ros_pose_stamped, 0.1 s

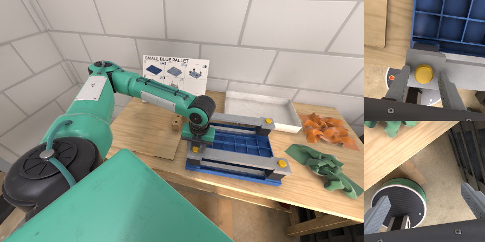R 549 -372 1045, 0 0 -100, 0 -100 0, 110. L 398 210 931, 0 1 -100, 43 -90 -1, 44. Base. Head 39 46. Camera 110 50 1425, 54 44 -72, 63 -78 0
right_pose: {position: {x: 0.5488, y: -0.3720, z: 1.0450}, orientation: {x: 1.000, y: 0.000, z: 0.000, w: 0.000}}
right_gripper: {position: 0.1100}
left_pose: {position: {x: 0.3982, y: 0.2096, z: 0.9314}, orientation: {x: -0.976, y: -0.220, z: -0.001, w: 0.005}}
left_gripper: {position: 0.0445}
base: {forward: 0.0000, left: 0.0000, turn_left: 0.000}
head: {pan: 0.681, tilt: 0.800}

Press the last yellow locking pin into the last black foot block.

right_pose: {position: {x: 0.5490, y: -0.3718, z: 1.0448}, orientation: {x: 1.000, y: 0.000, z: 0.000, w: 0.001}}
left_pose: {position: {x: 0.3981, y: 0.2100, z: 0.9453}, orientation: {x: -0.975, y: -0.220, z: -0.002, w: 0.005}}
left_gripper: {position: 0.0845}
